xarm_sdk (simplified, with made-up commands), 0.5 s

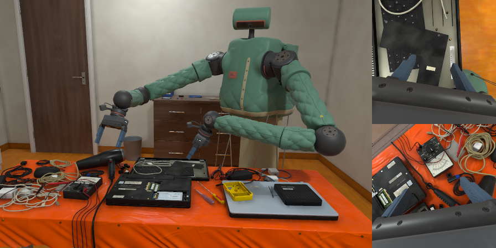R 945 -98 171, 49 18 -85, 35 -94 0, 110. L 564 39 72, 25 -40 -88, -85 -52 0, 77. Camera 1463 961 530, -66 -71 -23, -74 68 2
right.set_servo_cartesian([944.6, -97.9, 171.4, 179.9, -31.5, 20.3])
right.set_gripper_position(850)
left.set_servo_cartesian([564.2, 39.0, 71.9, -179.9, -28.3, -58.5])
left.set_gripper_position(598)

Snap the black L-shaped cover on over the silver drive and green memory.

right.set_servo_cartesian([944.8, -97.7, 171.1, 179.8, -31.6, 20.3])
left.set_servo_cartesian([568.3, 33.7, 26.7, -180.0, -28.3, -58.9])
